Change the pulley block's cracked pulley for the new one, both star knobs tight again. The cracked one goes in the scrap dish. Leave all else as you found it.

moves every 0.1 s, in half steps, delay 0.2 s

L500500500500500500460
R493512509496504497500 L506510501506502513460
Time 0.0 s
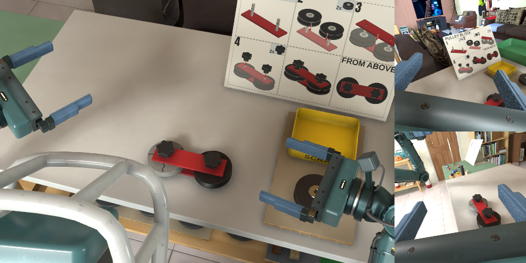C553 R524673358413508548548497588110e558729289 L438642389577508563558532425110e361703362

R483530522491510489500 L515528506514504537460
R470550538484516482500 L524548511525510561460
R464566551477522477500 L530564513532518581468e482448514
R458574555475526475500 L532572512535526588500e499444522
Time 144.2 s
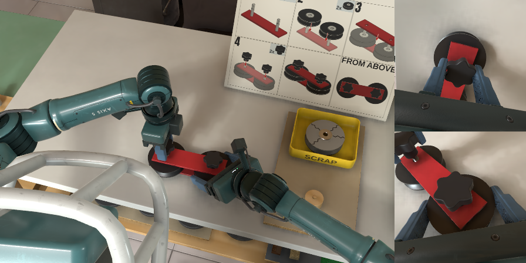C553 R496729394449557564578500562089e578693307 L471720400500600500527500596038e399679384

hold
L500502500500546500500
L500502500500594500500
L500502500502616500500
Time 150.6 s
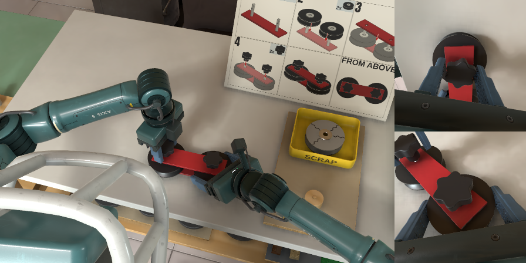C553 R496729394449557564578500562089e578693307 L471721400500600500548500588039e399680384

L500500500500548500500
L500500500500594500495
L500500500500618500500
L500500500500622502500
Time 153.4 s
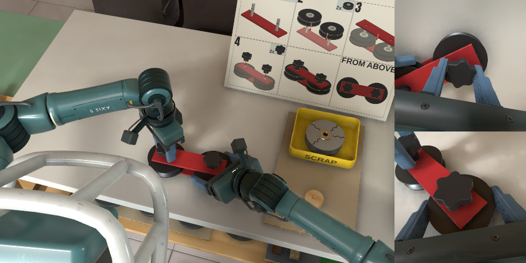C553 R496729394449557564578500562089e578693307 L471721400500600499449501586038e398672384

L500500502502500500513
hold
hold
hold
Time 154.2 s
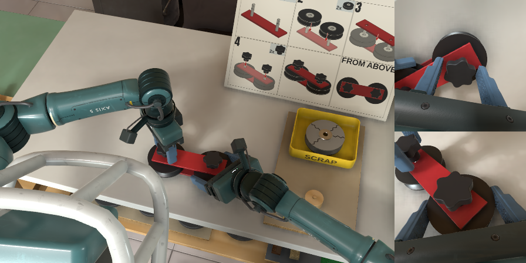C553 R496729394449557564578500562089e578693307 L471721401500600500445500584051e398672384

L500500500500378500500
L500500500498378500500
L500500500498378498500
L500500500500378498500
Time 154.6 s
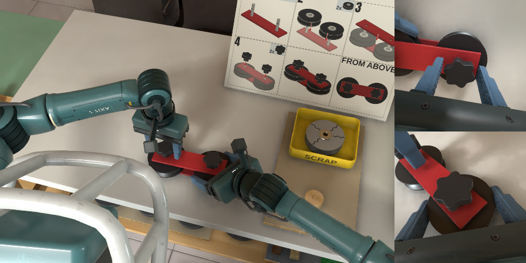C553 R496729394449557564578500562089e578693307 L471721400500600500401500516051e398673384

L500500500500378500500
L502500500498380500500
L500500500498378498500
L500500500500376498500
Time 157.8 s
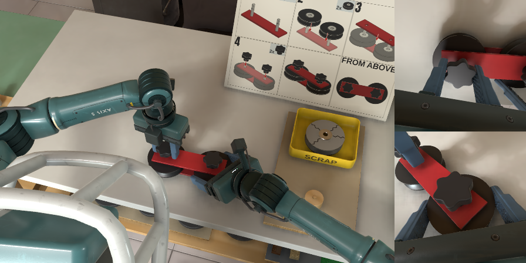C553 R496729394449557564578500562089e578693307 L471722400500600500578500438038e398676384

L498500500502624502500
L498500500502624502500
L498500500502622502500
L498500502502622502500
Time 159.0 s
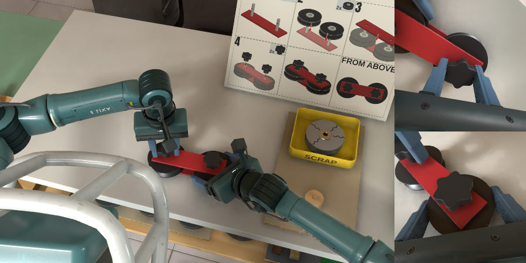C553 R496729394449557564578500562089e578693307 L471722400500600499401500517038e398673384

L500500502502614500500
L500498502502574500500
L500498500502530500500
hold
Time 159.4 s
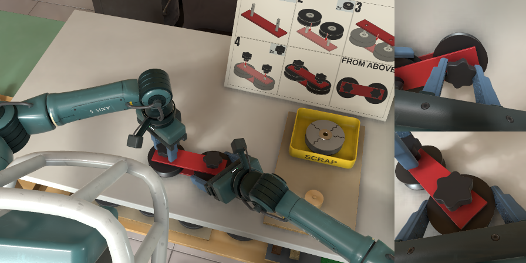C553 R496729394449557564578500562089e578693307 L471722400500600499445501583038e398672384

hold
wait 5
L500496500502500500513
hold
hold
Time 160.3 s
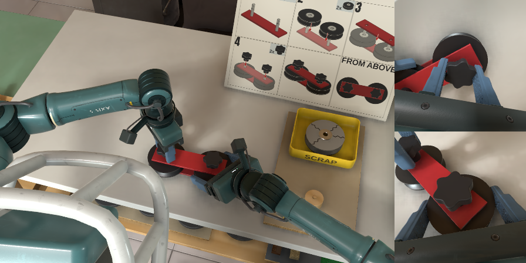C553 R496729394449557564578500562089e578693307 L471722400500600499450500586038e398672384

L500502500500500500500
L500502500500474500500
L500502500500428500500
L500500500498392498500
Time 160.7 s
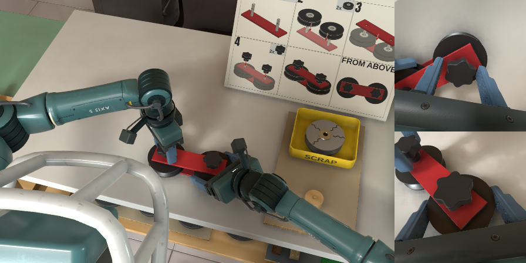C553 R496729394449557564578500562089e578693307 L471721400500600500449500586051e397672384

L500500500498378498500
L500500500498376500500
L502500500500378500500
L500500500500378500500
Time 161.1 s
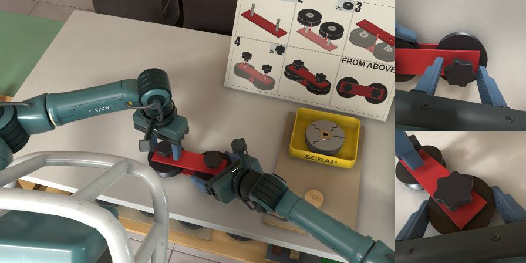C553 R496729394449557564578500562089e578693307 L471721400500600500404500527051e398673384

L500500500500376498500
L500500500500378498500
L500500500498378498500
L500500500498376500500
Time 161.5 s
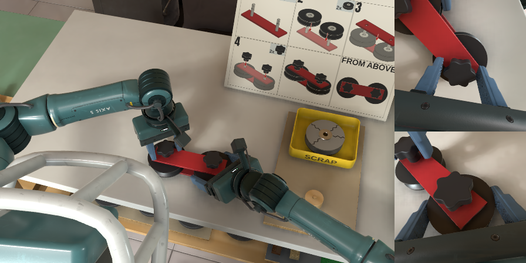C553 R496729394449557564578500562089e578693307 L471721400500600500417500444051e398674384

L500500500498378500500
L500500500500380500500
L500500500500378498500
L500500500500376498500
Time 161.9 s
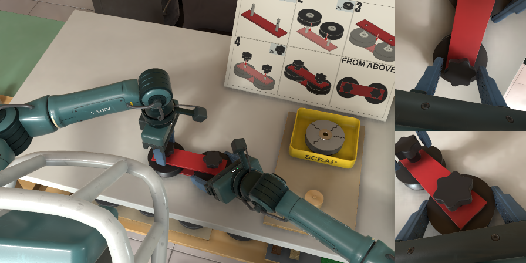C553 R496729394449557564578500562089e578693307 L471721400500600500490500400051e398675384

L500500500500376500500
L500500500498378500500
L500500500498378498500
L500500500500376498500
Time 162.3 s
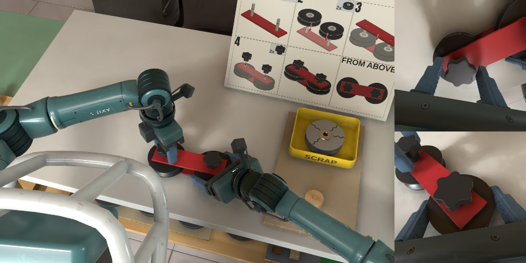C553 R496729394449557564578500562089e578693307 L471721400500600500570500429051e398676384

L500500500500376500500
L500500500498378500500
L500502500498378500500
L500502500498378500500
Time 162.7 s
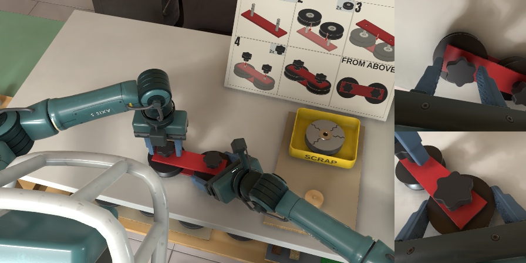C553 R496729394449557564578500562089e578693307 L471721400500600500600500509051e398678384

L500500500500378500500
L500498500500404500483
L500500500500450500500
L500500500
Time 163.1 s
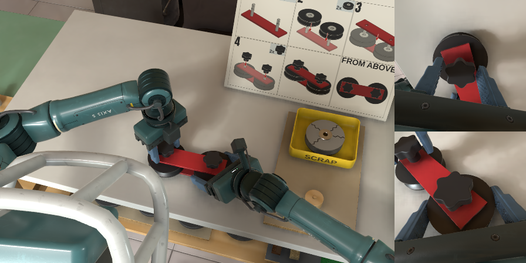C553 R496729394449557564578500562089e578693307 L471721400500600500558500582051e399680384

hold
hold
L500500498500502500495
L500500498500528500500
L500502498500572500500
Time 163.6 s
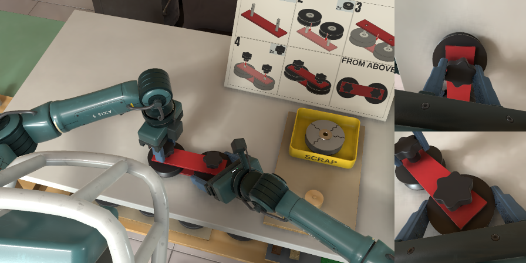C553 R496729394449557564578500562089e578693307 L471721400500600500547500588038e399680384

L500502498500608500500
L500502498500624500500
L500502498500624502500
L500502498502624502500
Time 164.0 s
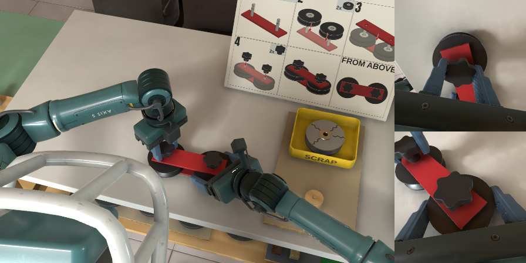C553 R496729394449557564578500562089e578693307 L471721400500600500586500551038e398678384

L500502498502624500500
L500502498500624500500
L500502498500624502500
L500502498502626502500
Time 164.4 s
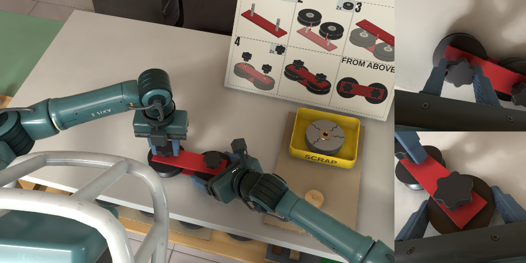C553 R496729394449557564578500562089e578693307 L471721400500600500594500467038e398677384

L498500498502624500500
L498500500502626500500
L498500500502624502500
L498500500502624502500
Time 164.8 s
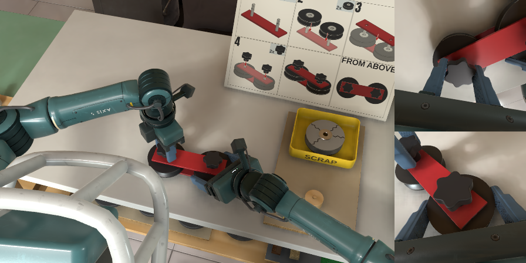C553 R496729394449557564578500562089e578693307 L471722400501600500535500406038e398675384

L498500500502624502500
L498500500502622502500
L498500502502624502500
L498500502502622500500
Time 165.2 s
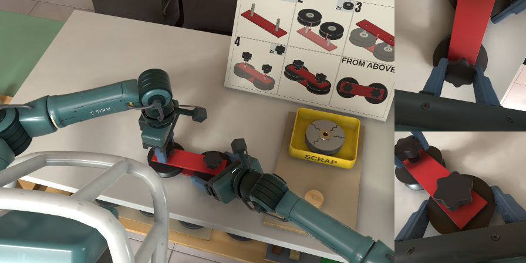C553 R496729394449557564578500562089e578693307 L471722400500600499449500414038e398674384

L500500502502622500500
L500500502502624500500
L500500502502622500500
L500500502504622500500
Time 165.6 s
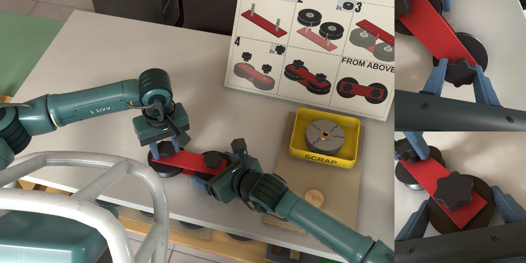C553 R496729394449557564578500562089e578693307 L471722400500600499401500484038e398673384

L500500502504624500500
L500500502502622500500
L500500502502596500500
L500500500502550500500
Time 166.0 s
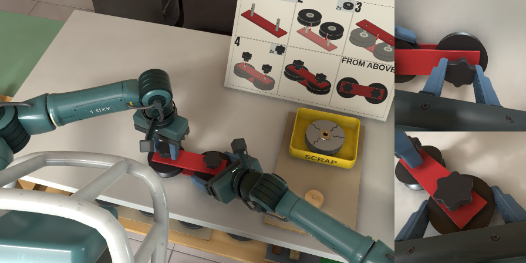C553 R496729394449557564578500562089e578693307 L471722400500600500425500566038e398672384

hold
hold
hold
hold
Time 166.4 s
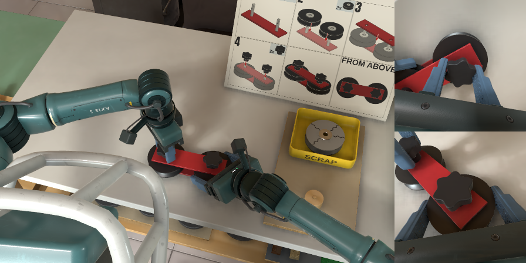C553 R496729394449557564578500562089e578693307 L471722400500600500450500587038e397672384

L500502500
hold
hold
L500502502500500500513
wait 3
L500500500500474500500
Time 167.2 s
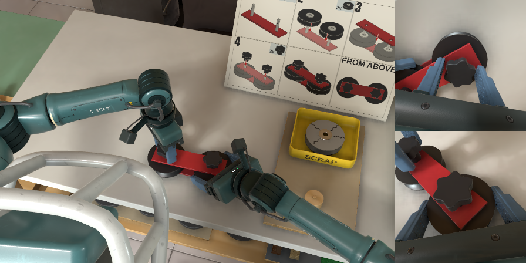C553 R496729394449557564578500562089e578693307 L471722400500600500450500587051e398672384

L500500500500426500500
L500500500500392500500
L500500500500380498500
L500500500500378498500
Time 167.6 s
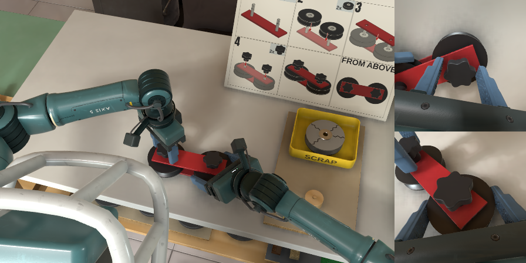C553 R496729394449557564578500562089e578693307 L471722400500600500424500565051e398673384

L500500500498378498500
L500500500498378500500
L500500500498378500500
L500500500500376500500
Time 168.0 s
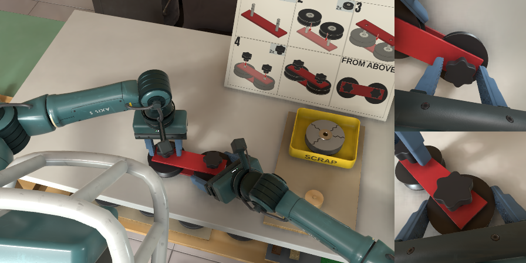C553 R496729394449557564578500562089e578693307 L471722400501600500401500484051e398674384

L500500500500376498500
L500500500500378498500
L500500500498378498500
L500500500498376500500
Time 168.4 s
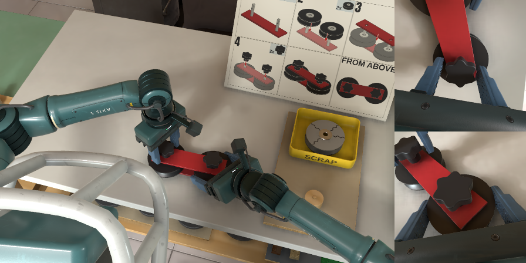C553 R496729394449557564578500562089e578693307 L471722400500600500449500414051e398675384

L500500500500378500500
L500500500500378500500
L500502500500378498500
L500502500498378498500
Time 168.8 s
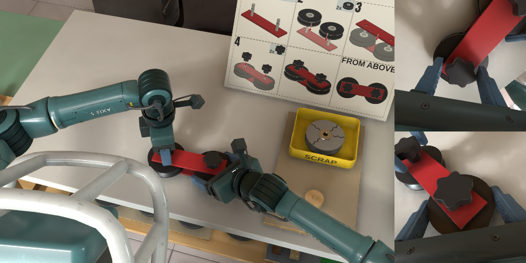C553 R496729394449557564578500562089e578693307 L471722400500600500534500406051e398676384

L500500500498376500500
L500498500498376500500
L500500500500378500500
L500500500500378500500e500500500
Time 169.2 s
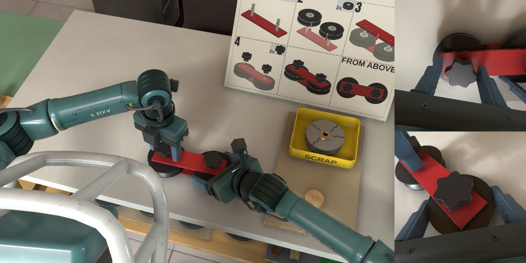C553 R496729394449557564578500562089e578693307 L471722400500600500594500466051e398678384

L500500500500378500500
L502500500500376498500
L500502498498378498500
L500500500498404498478
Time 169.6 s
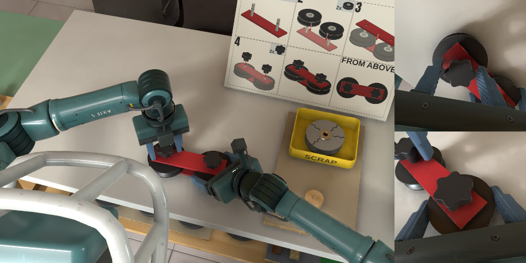C553 R496729394449557564578500562089e578693307 L471722400500600500587500550051e398678384

L500500500500450500500
hold
L500500500
hold
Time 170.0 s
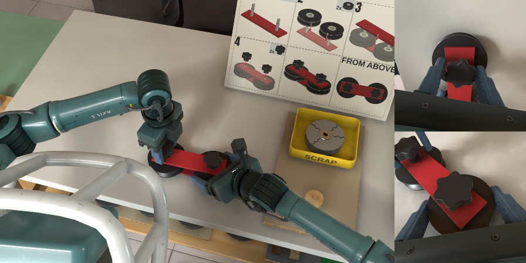C553 R496729394449557564578500562089e578693307 L471722400500600500547499588039e398680384

hold
L500500500500526500500
L500500500500572502500
L500500500500606502500
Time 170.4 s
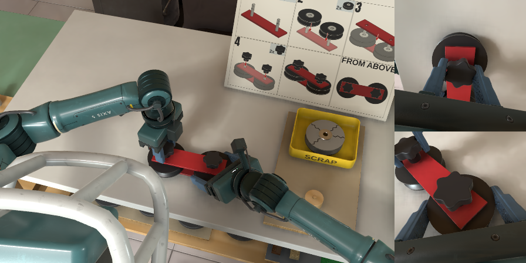C553 R496729394449557564578500562089e578693307 L471722400500600500553500585038e398679384

L500500500500616502500
L500500500500618500500
L500500500502618500500
L500500500502618502500
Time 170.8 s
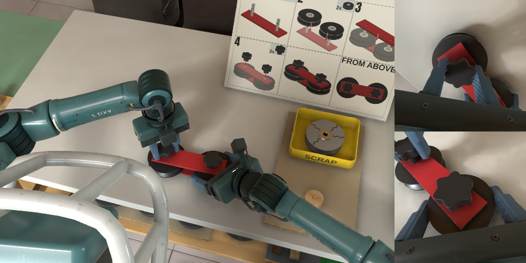C553 R496729394449557564578500562089e578693307 L471722400500600500598500522038e398678384

L500500500502620502500
L500500500502620500500
L500500500502620500500
L498500500502620502500
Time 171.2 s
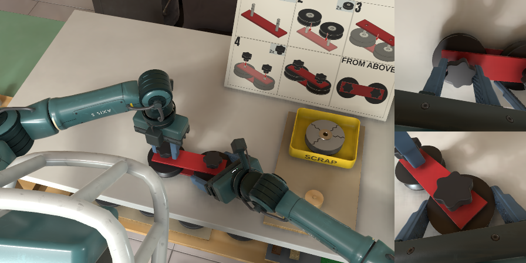C553 R496729394449557564578500562089e578693307 L471722400500600500581500442038e398676384

L498500500502618502500
L498500500502620502500
L498500500502620502500
L498500500502610502500
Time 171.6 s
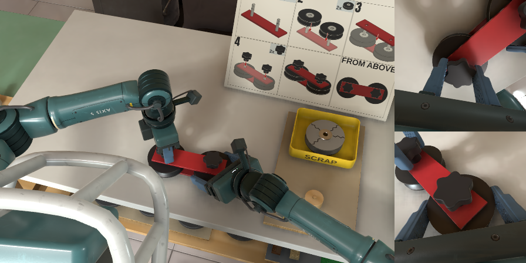C553 R496729394449557564578500562089e578693307 L471722400501600500509499400038e398675384

L498500502502588502500
L498500502502570502500
L498500502502558500500
L498500502504548500500
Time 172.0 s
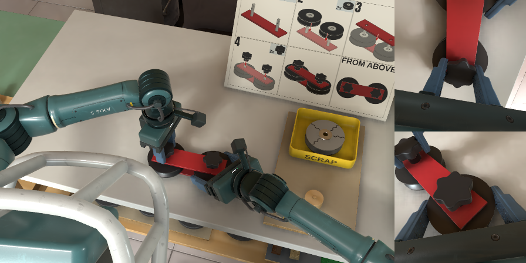C553 R496729394449557564578500562089e578693307 L471722400500600499446499416038e398674384

L498500502504540500500
L498500502504532500500
L498500502502528500500
L498500502502524500500
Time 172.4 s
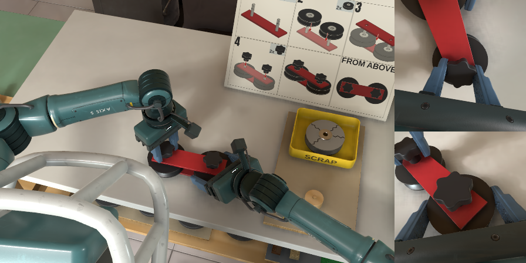C553 R496729394449557564578500562089e578693307 L471722400500600499423500436038e398674384

L500500502502524500500
L500500502504524500500
L500500502504524500500
L500500502502524500500
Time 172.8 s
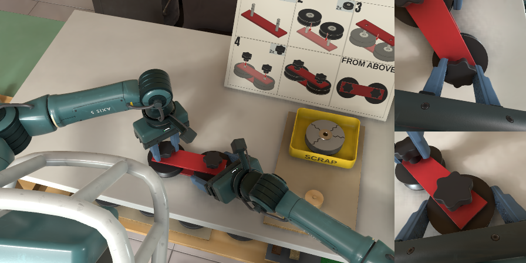C553 R496729394449557564578500562089e578693307 L471722400500600499413499450038e398674384

L500500502502526500500
L500500502502522500500
L500500502502516498500
L500500500502512498500
